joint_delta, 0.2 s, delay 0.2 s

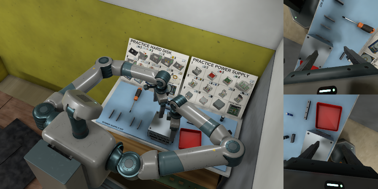R joints 107 57 -104 131 97 -84 140, 459 -276 147, 0 0 -100, -93 -38 0, 98. L joints 88 -1 -82 85 88 -98 -141, 559 -131 146, -1 1 -100, 72 69 0, 113. Torso joints 654. Base. Camera -365 -507 1496, 55 29 -78, 51 -86 4

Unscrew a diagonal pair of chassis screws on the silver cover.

R490502494503485507523459 L491501496505490508518447 B500500500
